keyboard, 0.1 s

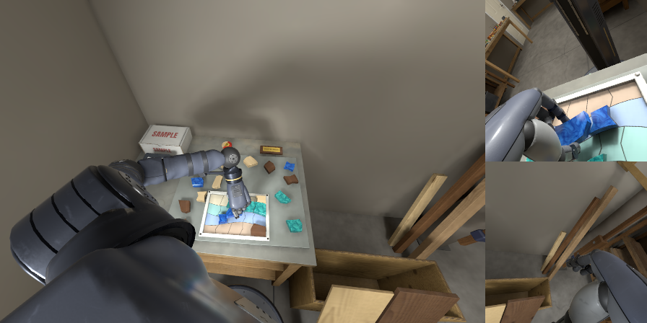R 559 298 24, 0 100 0, 64 0 77, 96, tips 15 -12 123, 21 106 124, 4 106 125, -13 107 122, -28 104 102. L -29 677 319, 0 100 1, -29 -1 96, 18, tips 15 -23 124, 15 -68 125, 6 -45 63, -10 -43 56, -22 -41 51. Head 40 50. Camera 736, 0 77 64, 100 0 0

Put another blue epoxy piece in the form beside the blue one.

L> d1 f2 s2 e2 x15
